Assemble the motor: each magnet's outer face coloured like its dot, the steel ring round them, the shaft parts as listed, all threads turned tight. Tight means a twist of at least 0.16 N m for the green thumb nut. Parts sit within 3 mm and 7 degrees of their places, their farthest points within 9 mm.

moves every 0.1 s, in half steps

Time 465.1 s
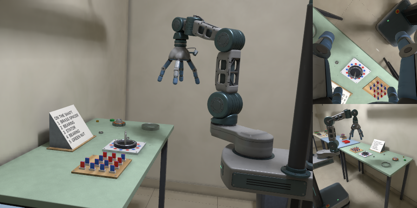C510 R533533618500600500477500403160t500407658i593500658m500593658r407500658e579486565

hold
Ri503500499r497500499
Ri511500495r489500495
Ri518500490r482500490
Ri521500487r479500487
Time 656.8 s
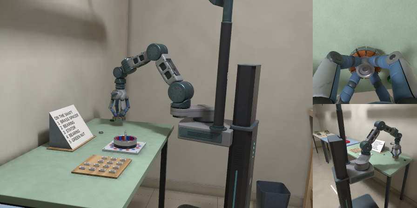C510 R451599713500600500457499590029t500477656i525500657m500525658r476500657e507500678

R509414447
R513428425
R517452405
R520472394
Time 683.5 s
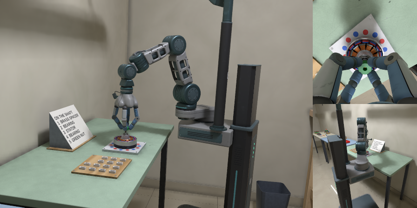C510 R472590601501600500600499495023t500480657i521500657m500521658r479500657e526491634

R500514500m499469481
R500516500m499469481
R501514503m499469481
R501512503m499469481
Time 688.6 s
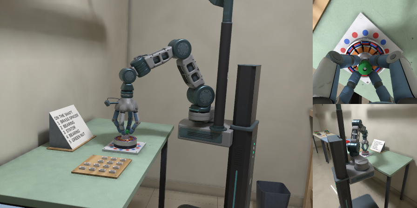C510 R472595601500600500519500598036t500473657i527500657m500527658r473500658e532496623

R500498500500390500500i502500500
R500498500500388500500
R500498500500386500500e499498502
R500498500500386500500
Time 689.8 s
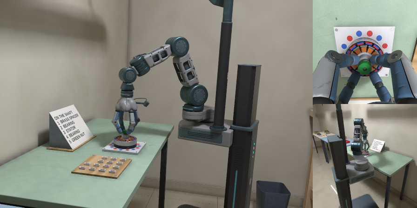C510 R472594601500600499416499445038t500472657i528500657m500528658r472500658e529493627

R500500500500388500500
R499500502500388500500
R502500501500388500500
R500500500500386500500e495498507
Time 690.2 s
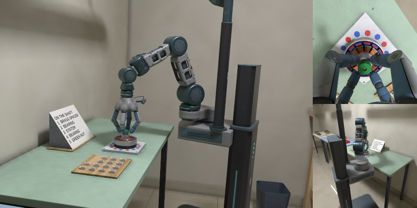C510 R472594601500600499492499400038t500472657i528500657m500528658r472500658e527493630

R500500500500386500500
R500500500500388500500
R499500502500388500500
R499498502500388500500
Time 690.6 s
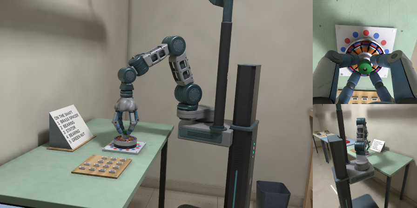C510 R472594601501600500560499420038t500472657i528500657m500528658r472500658e526492632

R502498501500388500500
R502500501500392500500e497498507
R500500500500414500500
R500500500500440500500
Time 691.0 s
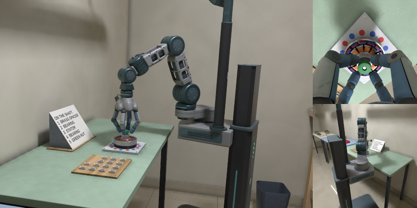C510 R472594601501600500599499486038t500472657i528500657m500528658r472500658e524492633

R499500502499468502500
hold
hold
hold
R500500500
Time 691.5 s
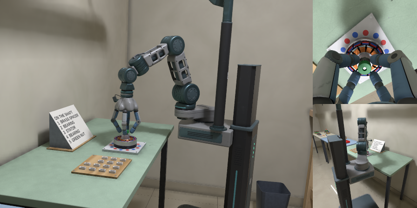C510 R472594601500600500600500495038t500472657i528500657m500528658r472500658e524492634

R500500500500504500500t500505500i496500501m500494500r505500500
R500500500500508500500
R500500500500522500500t500505500i495500500m500494500r505500500
R500500500500540500500t500505500i494500500m500494500r505500500
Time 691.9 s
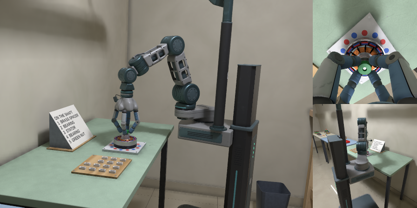C510 R472594601500600500600500491029t500476658i525500658m500524658r476500658e524492634

R500500500500566500500t500503500i494500500m500497500r506500500
R500500500500590500500t500502499i498500499m500497499r502500499
R500500500500606500500t500510494i485500492m500483491r515500492
R500500500500612500500t500520489i472500482m500470481r529500482
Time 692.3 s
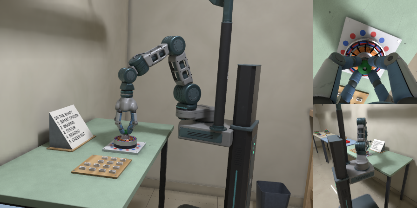C510 R472595601500600500575500434025t500478657i522500658m500522658r478500658e525492632

R500500500500614500500t500525485i463500475m500462474r537500475e511502485
R500498500500612500500i465500476
R500498500500612500500
R500498500500612500500
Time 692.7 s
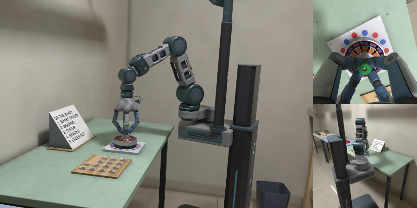C510 R472595601500600500504500400022t500479656i521500657m500521657r479500657e527493630

R500498500500614500500t500524487
R500498500500614500500
R500498500500612500500e512504487
R500498500500612500500
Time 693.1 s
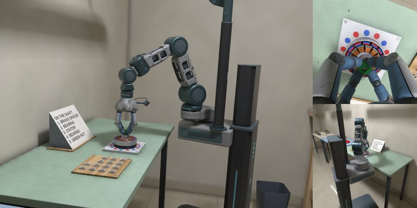C510 R472595601500600500430500429022t500479656i521500657m500520657r479500657e529493628

R500498500500612500500
R500498500500612500500
R502498501500614500500
R502498501500614500500
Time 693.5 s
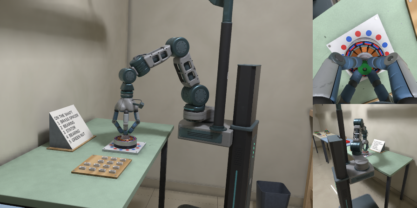C510 R472595601500600500400500503022t500479656i521500657m500521657r479500657e530494626

R500498500500612500500
R500498500500612500500
R502498501499612502500e511506489
R502498501499612502500
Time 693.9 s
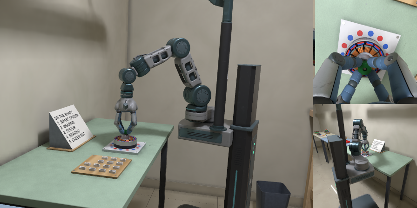C510 R472595601500600500433499574022t500479656i521500657m500521657r479500657e531495624

R500498500500614500500
R500498500500614500500
R500498500500612500500
R500498500500612500500
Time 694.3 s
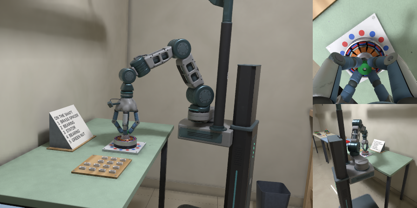C510 R472595601500600501509499600022t500479656i521500657m500521657r479500657e532496623

R500498500500598500500
R502498501499574502500
R500498500499546502500
R500498500500520500500
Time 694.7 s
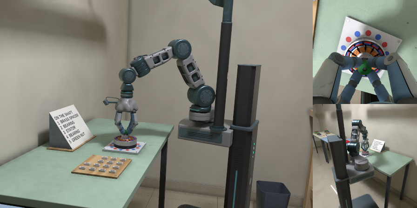C510 R472595601500600500560500580022t500479656i521500657m500521657r479500657e532496623

hold
hold
R500498500500494500500t500518490i472500483m500471482r528500483
R500498500500486500500t500506497i490500495m500489495r510500495
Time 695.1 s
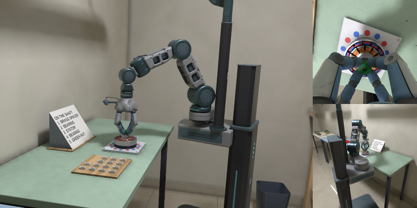C510 R472595601500600501561499579022t500479656i521500657m500521657r479500657e532496623

R500498500500468500500t500499500i501500500m500501500r499500500
R500498500500448500500t500497500i503500500m500503500r497500500
R500498500500422500500t500496500i504500500m500504500r496500500e504498500
R502498501500400500500
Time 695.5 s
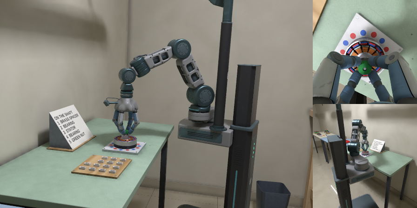C510 R472595601500600501528499596030t500476657i524500657m500524658r476500657e532496623

R502500501500390500500
R500500500500386500500t500499500i502500500m500503500r498500500
R499500502498386499500t500499500i502500500
R500500500498388499500t500499501
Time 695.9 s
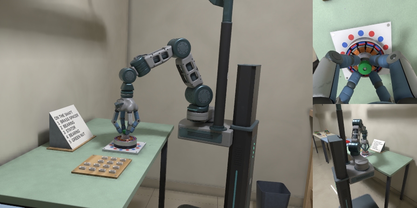C510 R472595601500600500450499587035t500474657i527500657m500527658r473500657e531495624

R500500500500388500500t500499501r499500500
R500500500500388500500i501500500e499498502
R502500501500386500500t500499500
R502500501500386500500
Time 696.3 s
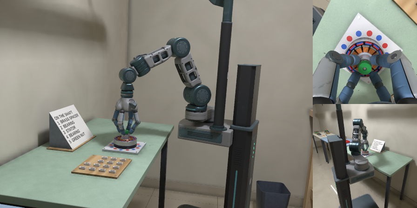C510 R472595601500600500406500533037t500473658i528500657m500528658r472500657e531494625

R499500502500388500500
R497498501500388500500
R500498500500388500500
R500500500500388500500
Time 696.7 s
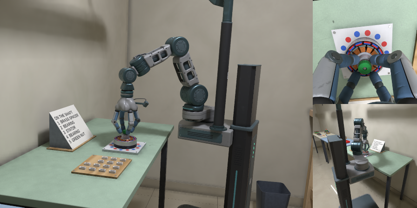C510 R472595601500600499417499445037t500472658i528500657m500528658r472500657e529493627

R500500500500388500500
R500500500500386500500e496500505
R502500501500386500500
R502500501500388500500
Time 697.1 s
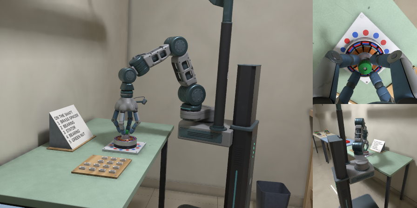C510 R472595601500600499483499401037t500472658i528500657m500528658r472500657e528493629

R499500502500388500500
R500500500500388500500
R501500498500388500500
R500500500500388500500
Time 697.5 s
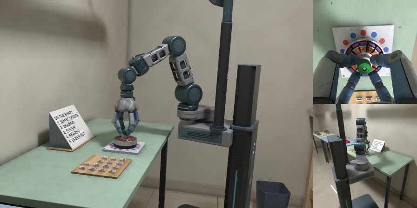C510 R472595601501600500560499420037t500472658i528500657m500528658r472500657e526492632

R499500502500386500500e494498508
R500498500500390500500
R500498500500414500500
R499500502500440500500
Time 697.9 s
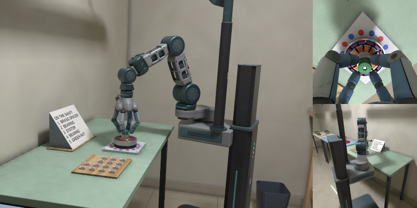C510 R472595601501600500597499477037t500472658i528500657m500528658r472500657e524492634

R499500502499470502500
R501500498499490502500
hold
hold
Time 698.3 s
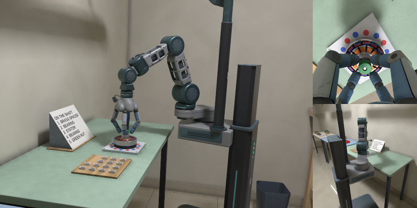C510 R472595601500600500600500496037t500472658i528500657m500528658r472500657e524492634

hold
R502498501500506500500t500505500i496500500m500494500r505500500
R500498500500514500500
R499500502500532500500t500505500i496500500m500494500r505500500
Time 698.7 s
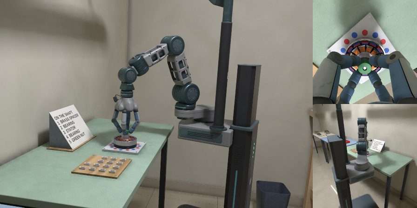C510 R472595601500600500600500492030t500475658i525500657m500524658r475500658e524492634

R499500502500552500500t500505500i495500500m500494500r505500500
R500500500500578500500t500501500m500499499r501500500
R500500500500600500500i498500500
R500500500500610500500t500511495i487500494m500483492r515500493e511502483
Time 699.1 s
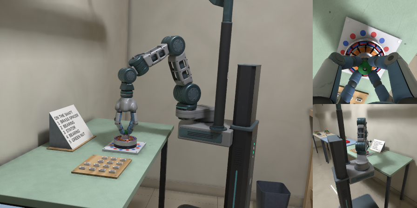C510 R472595601500600500576500435027t500477658i523500658m500523658r477500658e525492633

R500500500500612500500t500520489i473500484m500469483r529500483
R500500500500612500500t500526485i464500476m500461475r538500475
R500500500500612500500r536500476
R500498500500614500500t500524486
